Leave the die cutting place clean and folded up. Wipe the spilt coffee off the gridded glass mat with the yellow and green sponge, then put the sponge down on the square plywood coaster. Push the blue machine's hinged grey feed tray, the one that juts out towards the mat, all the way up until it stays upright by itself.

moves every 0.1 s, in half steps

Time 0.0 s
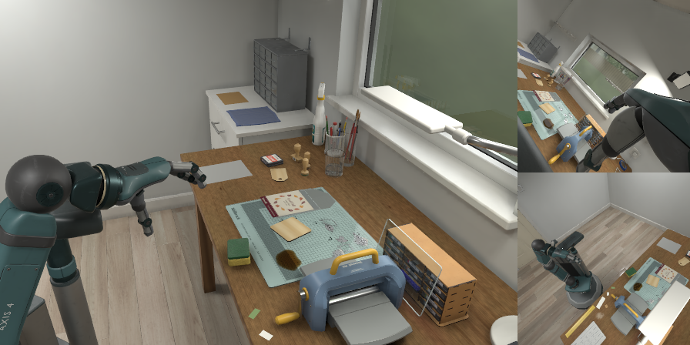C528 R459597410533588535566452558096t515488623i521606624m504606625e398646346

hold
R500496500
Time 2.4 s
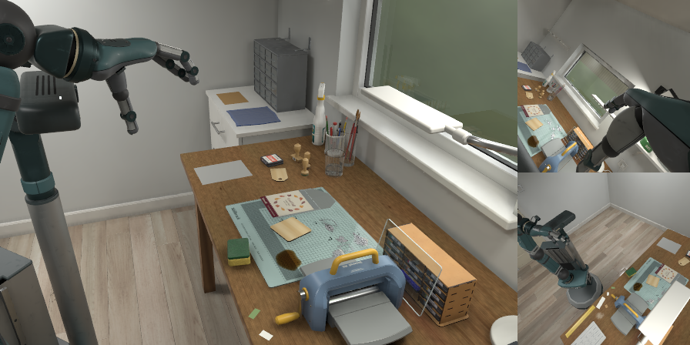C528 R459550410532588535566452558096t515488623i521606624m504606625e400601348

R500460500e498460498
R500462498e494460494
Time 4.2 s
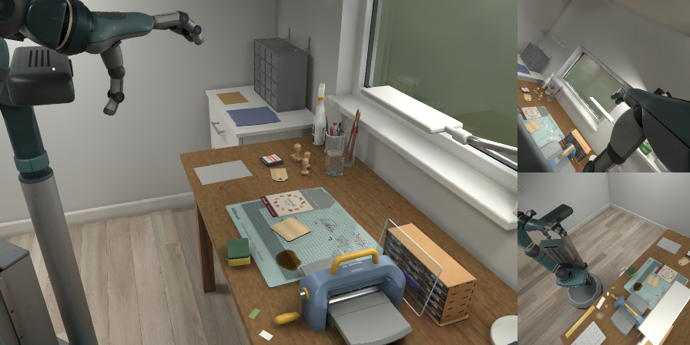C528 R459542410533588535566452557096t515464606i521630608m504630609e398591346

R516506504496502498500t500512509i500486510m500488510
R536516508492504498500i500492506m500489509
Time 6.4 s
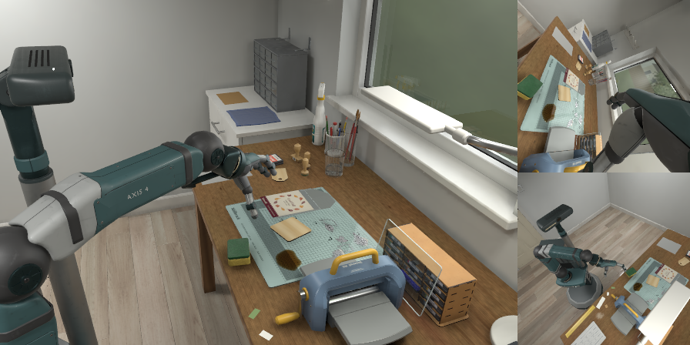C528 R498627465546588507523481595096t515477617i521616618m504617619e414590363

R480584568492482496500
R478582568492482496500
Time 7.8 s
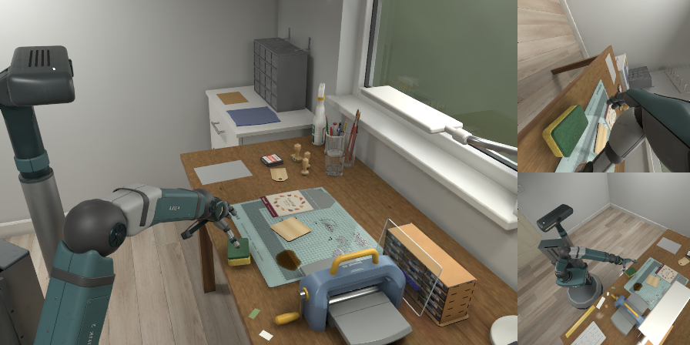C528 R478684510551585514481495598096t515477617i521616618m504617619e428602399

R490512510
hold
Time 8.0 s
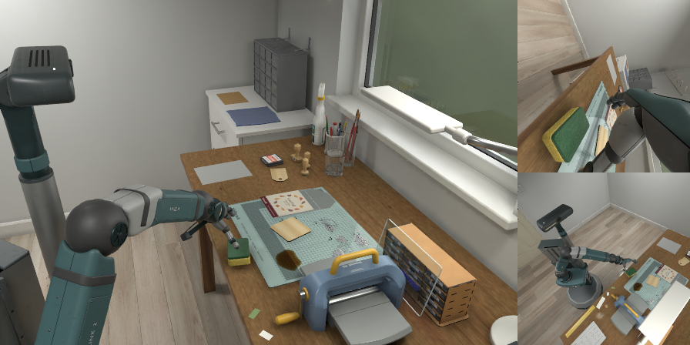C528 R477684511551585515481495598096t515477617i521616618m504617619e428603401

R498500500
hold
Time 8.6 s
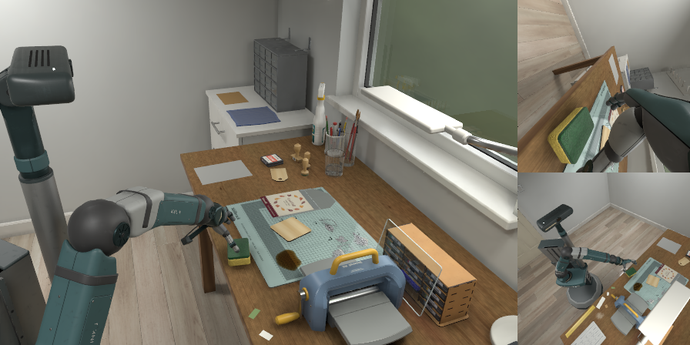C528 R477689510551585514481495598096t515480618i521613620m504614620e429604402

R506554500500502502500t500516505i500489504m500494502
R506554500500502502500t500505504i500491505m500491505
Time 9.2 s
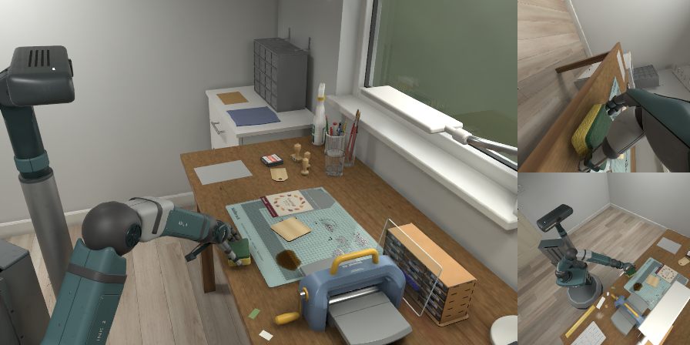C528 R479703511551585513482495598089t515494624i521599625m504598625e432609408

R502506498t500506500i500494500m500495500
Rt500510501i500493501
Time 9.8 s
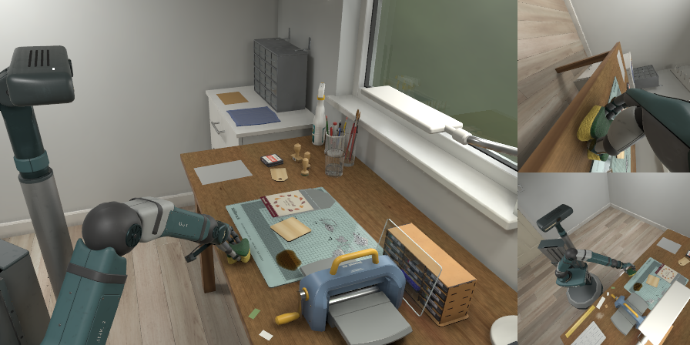C528 R479703511551585514482495598050t516520625i520584626m504586625e432609408

Ri501485498m500489499
Rt500505499i501488499m500491500
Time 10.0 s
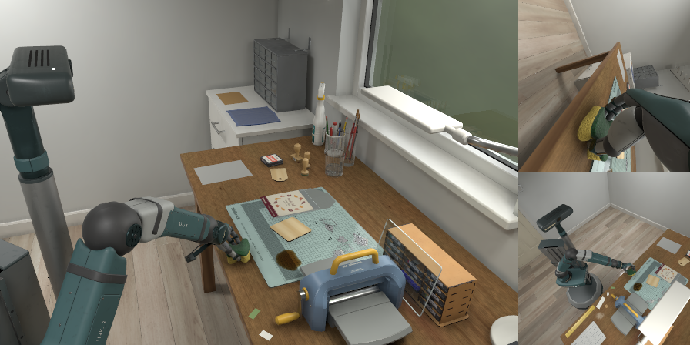C528 R479703511551585514482495598048t516519624i520582626m504582624e432609408

Rt500504499i501491499
Rt500503499
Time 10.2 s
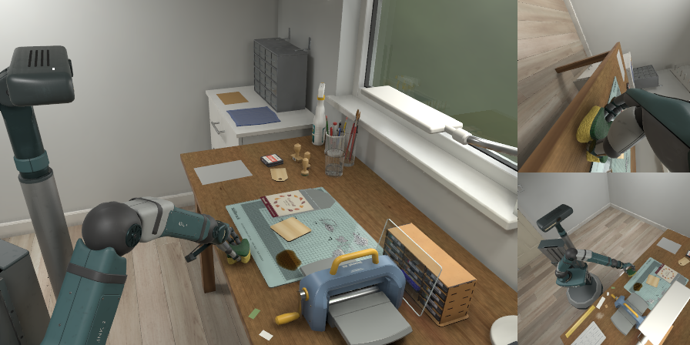C528 R479703511551585514482495598050t516515624i520581625m504581625e432609408

Rt500503499i501494499m500497500
Rt500504500i501495500
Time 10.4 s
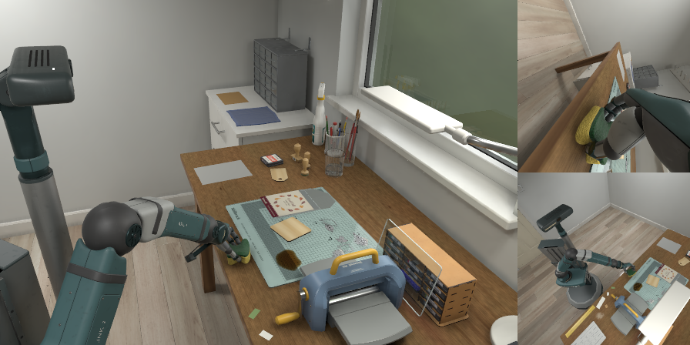C528 R479703511551585514482495598054t515512624i521582625m504581625e432609408

Rt500505500
R502502498t500504500i500495500m500498500
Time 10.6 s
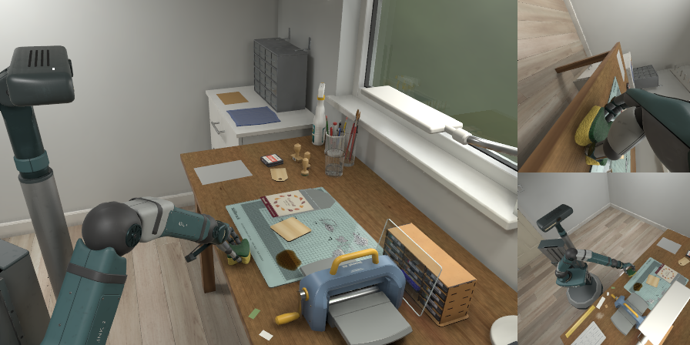C528 R479703511551585514482495598056t515511624i521583625m504581625e432609408

R506488496i500495500
R514470496498502500500t500505500
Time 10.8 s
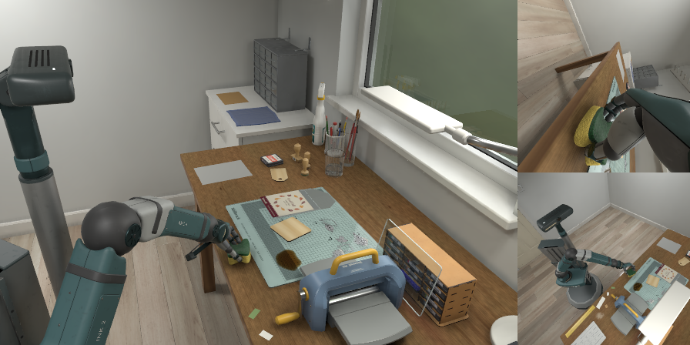C528 R479701510551585513482495598057t515510624i520583625m504582625e432608407

R534458492498506500500
R558454490500510500500
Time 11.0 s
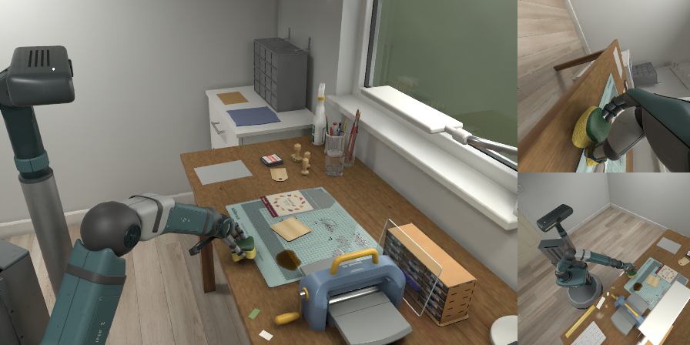C528 R484696509551585511485496599057t515509624i521582626m504581625e432608406

R576472485500514500500
R588498481500514500500
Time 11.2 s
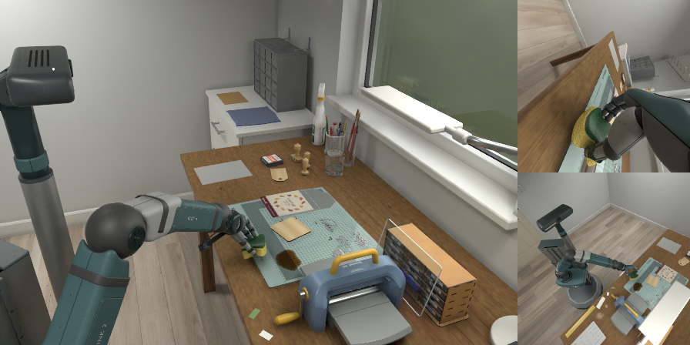C528 R492694508551585509490496599057t515509625i521582626m504581625e434608405

R590512481500514500500
R588512483500514500500t500505500
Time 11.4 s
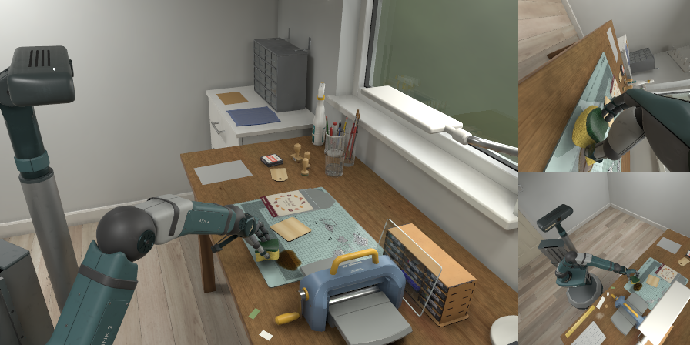C528 R502695506551586506496496600056t515510625i521582626m504580625e438610406

R570510486500510500500i500496500
R550508488500508498500
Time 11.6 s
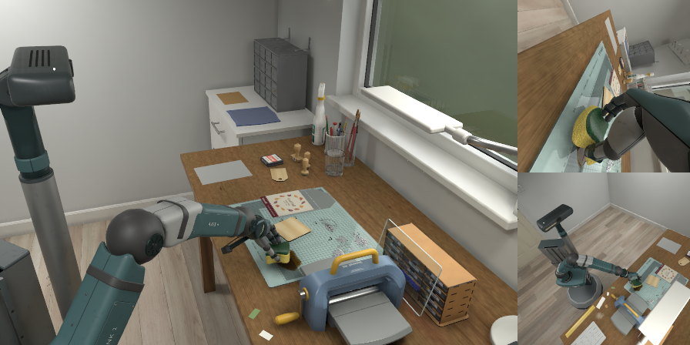C528 R509697504552586504499496600057t514509625i521582626m504580625e442612407

R526504492
hold
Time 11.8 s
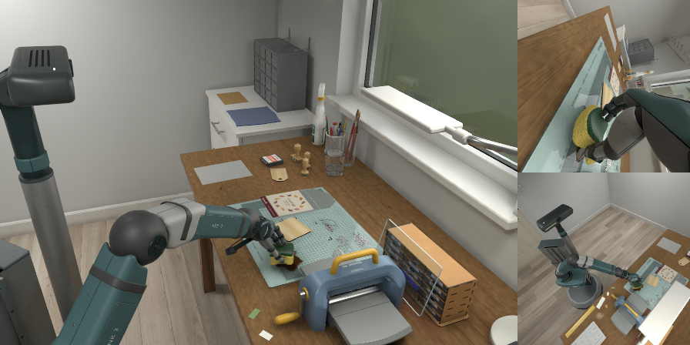C528 R511697504552585504500496600057t514509625i521583626m504580625e443613407

R502500498
hold
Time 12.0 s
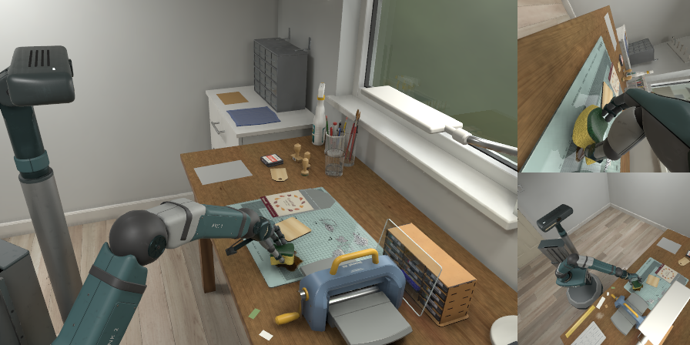C528 R511697504552585503500496600057t514509625i521583626m504580625e443613407

R500500500
R500514508500500500500
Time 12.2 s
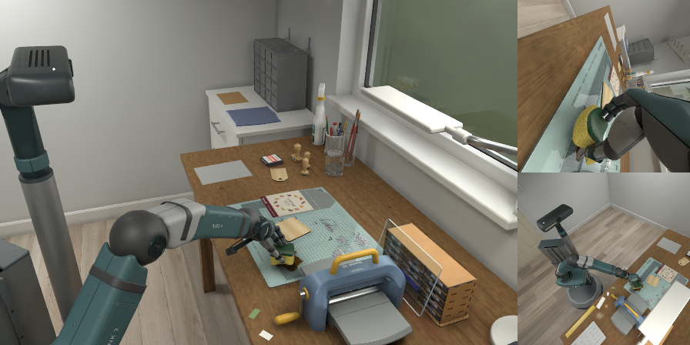C528 R511697504552585504500496600057t514509625i521583626m504580625e443613407

R500528514
R500534510
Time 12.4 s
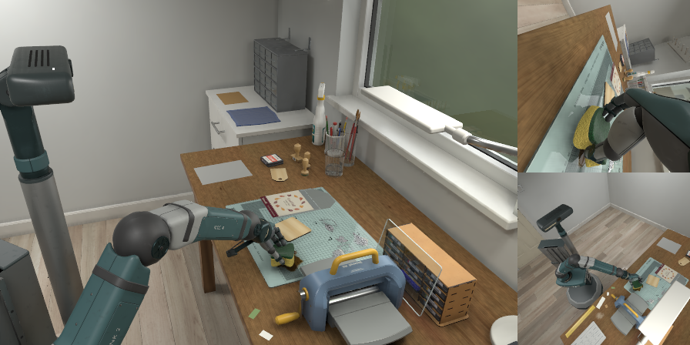C528 R511700506552585504500495600059t514508624i521583626m504581625e444614408

R500532500
R504526486
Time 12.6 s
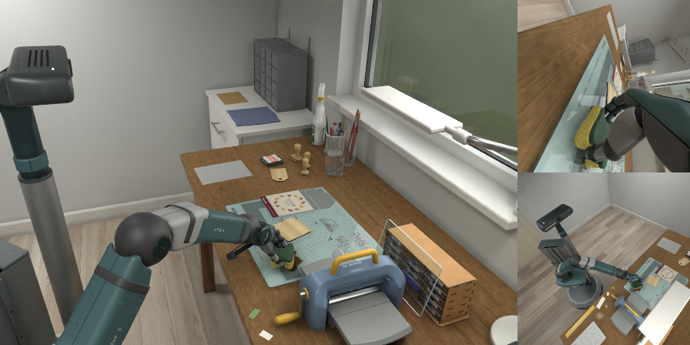C528 R511702505552585504500495600060t514507624i520584626m504581625e444615409

R508518472498504500500
R522514476
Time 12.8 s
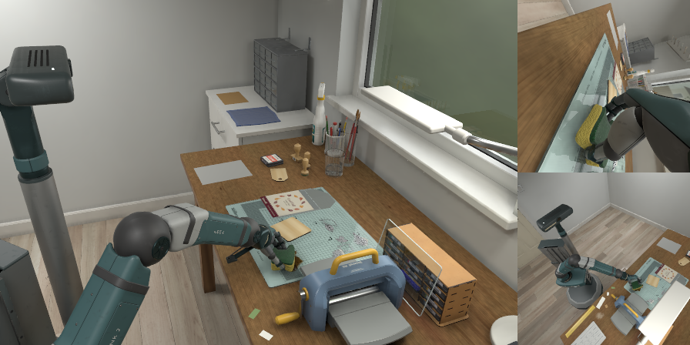C528 R512703503553585504501494600061t514508624i520585625m504582625e444615408

R536512494496504502500
R542512518496504502500t501507500
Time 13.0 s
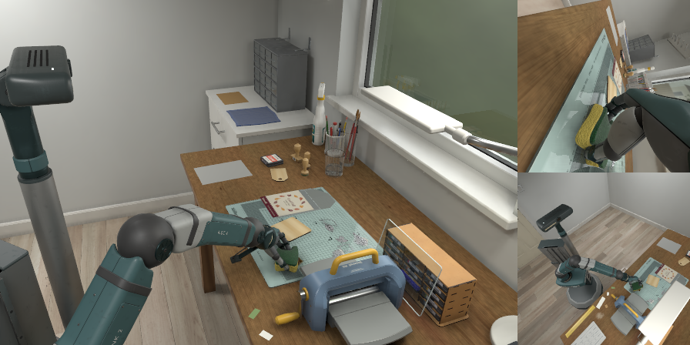C528 R516703504552585503503495600060t514507624i520584625m504581625e446616409

R540512536
R524510542498498500500
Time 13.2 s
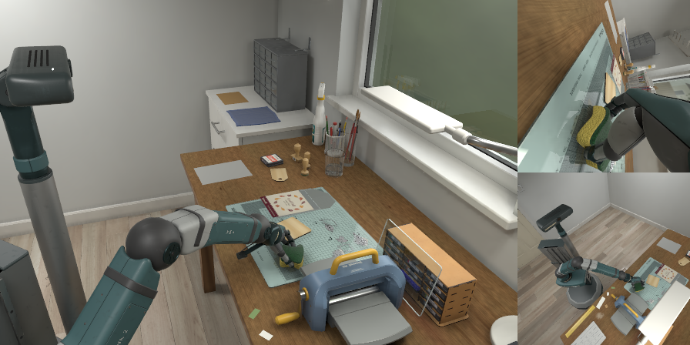C528 R519703508552585502503495600059t514507624i520583626m504581625e448620411

R506508542
R484506524500496500500
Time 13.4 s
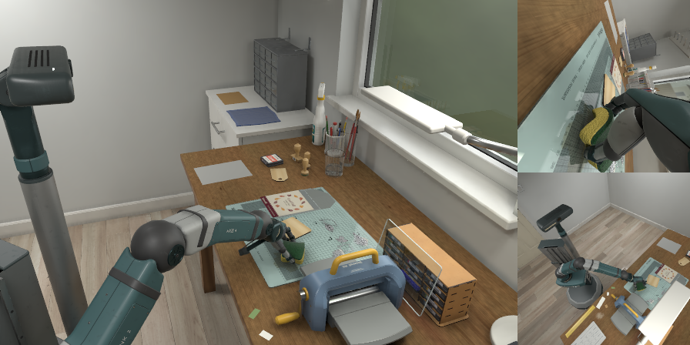C528 R519704512552585503502495600059t514508624i521582626m504581625e449623414

R468504502500496500500
R462502478500496500500
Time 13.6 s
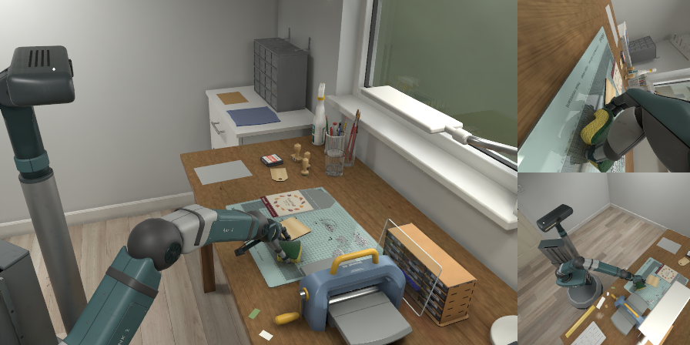C528 R515704511552585504500495600059t514508624i521582626m504581625e448622414

R464504460
R478504452498500500500
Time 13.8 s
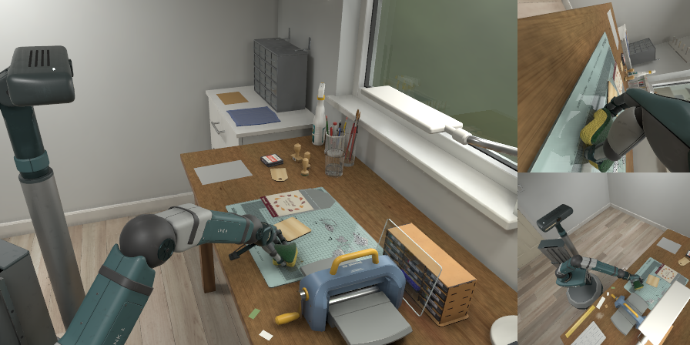C528 R512704507553585505500495600060t514508624i521583626m504582625e445618411

R496504454498504502500
R518506474498506502500
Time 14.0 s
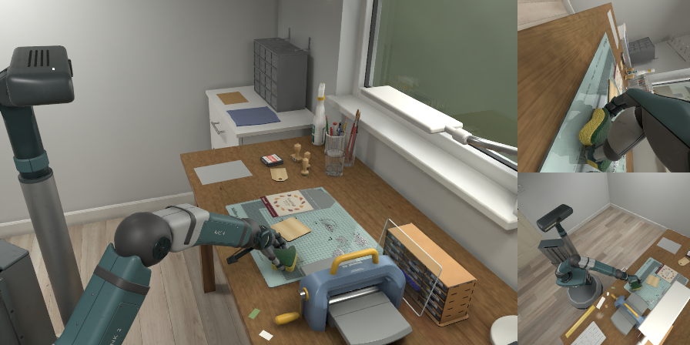C528 R512703503552585504502494600060t514507624i521584626m504582625e444615408

R534506494
R540508518
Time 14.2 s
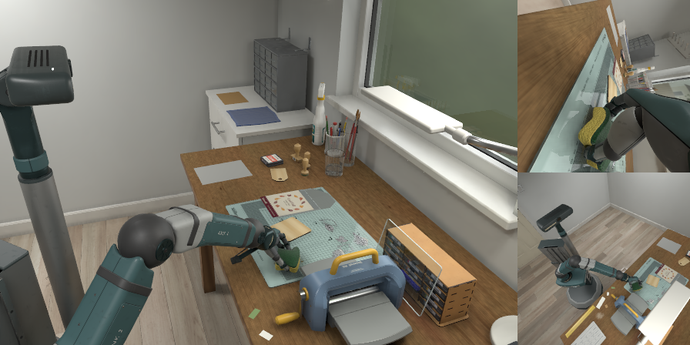C528 R516703503553585503503495600060t515507624i521584626m504582625e446616409

R538506538
R524506546
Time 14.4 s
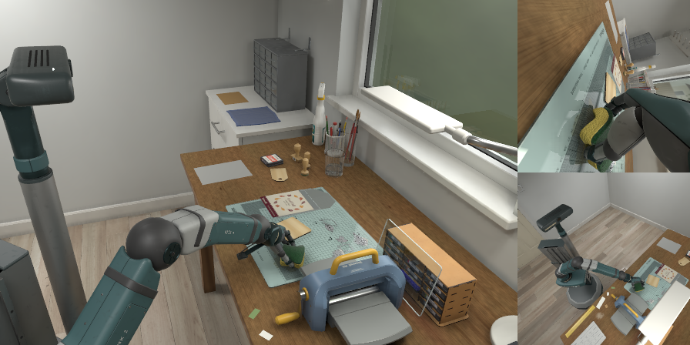C528 R519704508552585502503495600059t514507624i521583626m504581625e448620411

R504506542500498500500
R482504524500496500500
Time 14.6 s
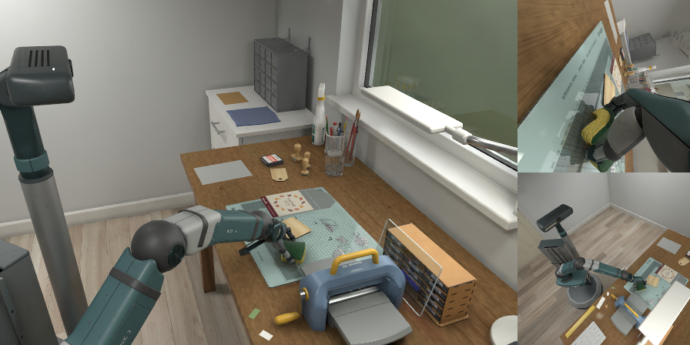C528 R519704512552585503502495600058t514508624i521582626m504581625e449623414

R466504502498494500500
R460502478
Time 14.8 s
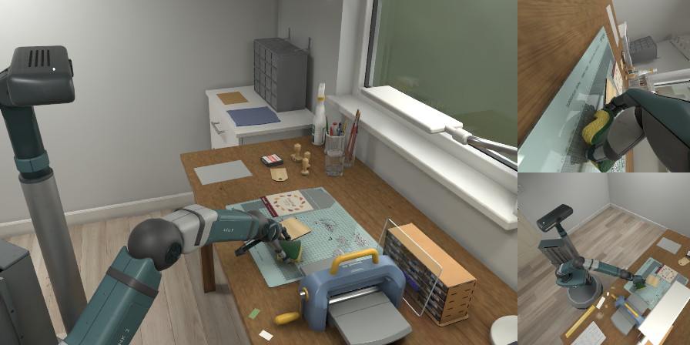C528 R515704511552585504500496600058t514508624i521582626m504581625e448622414

R464502460
R478504452500502500500
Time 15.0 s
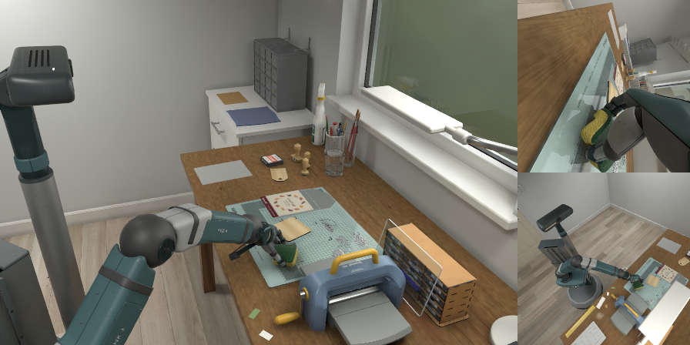C528 R512704507553585504500495600059t514508624i521583626m504582625e445618411

R496504456500504500500
R518504474498506502500
